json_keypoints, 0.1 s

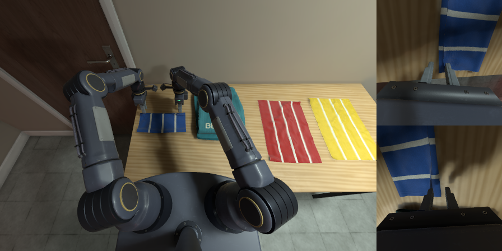R 584 48 842, -21 0 -98, 98 0 -21, 26. L 578 262 841, -21 0 -98, -98 0 21, 26. Base. Head 0 60. Camera 42 2 1591, 49 0 -87, 0 -100 0
{"right": {"points": [609.1, 48.2, 959.3, 561.5, 47.9, 846.7, 606.9, 47.9, 837.1]}, "left": {"points": [602.9, 262.3, 958.1, 555.3, 261.9, 845.5, 600.5, 261.9, 835.9]}, "base": [0.0, 0.0, 0.000], "head": [-0.002, 1.052]}

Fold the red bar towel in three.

{"right": {"points": [604.7, 46.4, 988.6, 561.5, 46.0, 874.0, 610.3, 46.0, 866.3]}, "left": {"points": [600.4, 256.2, 981.1, 556.1, 256.6, 866.9, 604.7, 256.7, 858.7]}, "head": [0.000, 1.052]}
